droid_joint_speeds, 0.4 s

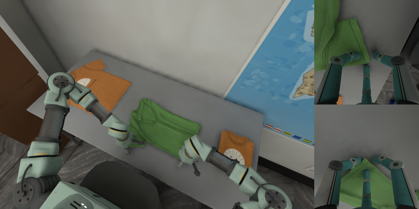R joints 97 44 -107 120 -120 89 126, 426 -191 15, 3 2 -100, -23 97 2, 33, tips 0 -24 147, 22 12 147, -21 12 147. L joints 107 29 -120 133 -118 75 -59, 358 118 15, 4 -1 -100, -77 -64 -2, 34, tips 0 25 146, 22 -13 146, -22 -13 146. Torso joints 210. Base. Camera 160 -128 888, 49 21 -85, 43 -90 3

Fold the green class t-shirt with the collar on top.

[0.00, -0.01, 0.01, -0.01, 0.00, 0.00, 0.00, 0.87, 0.000, 0.013, 0.000, -0.008, -0.004, 0.000, 0.009, -0.006, -0.001, 0.00, -0.01, 0.01, -0.02, 0.01, 0.00, -0.01, 0.85, 0.000, -0.011, 0.000, -0.010, 0.005, -0.001, 0.006, 0.004, 0.000, 0.000, 0.000, 0.000, 0.000]
